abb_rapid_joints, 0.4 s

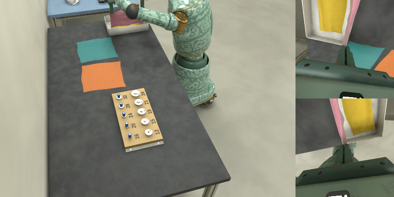R joints 128 5 -68 102 -121 139 31, 407 25 185, 0 0 -100, 34 -94 0, 2. L joints 131 18 -84 70 157 -138 -52, 614 101 183, -1 0 -100, -35 94 0, 3. Torso joints 118. Base. Camera 229 1783 1078, 5 -69 -72, -100 -8 0
T_ROB_R: MoveAbsJ [127.9,5.1,-67.9,102.2,-120.8,138.9,31.0], vmax, fine, tool0;
T_ROB_R: g_MoveTo 2.3;
T_ROB_L: MoveAbsJ [130.8,17.8,-83.9,69.6,156.9,-137.7,-52.1], vmax, fine, tool0;
T_ROB_L: g_MoveTo 2.9;
Set_torso [117.8];
Set_base [0.0,0.0,0.0];

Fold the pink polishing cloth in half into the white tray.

T_ROB_R: MoveAbsJ [124.9,6.0,-68.8,105.1,-121.9,137.2,33.1], vmax, fine, tool0;
T_ROB_R: g_MoveTo 0.0;
T_ROB_L: MoveAbsJ [127.9,17.9,-82.8,71.6,152.8,-135.5,-52.7], vmax, fine, tool0;
T_ROB_L: g_MoveTo 5.9;
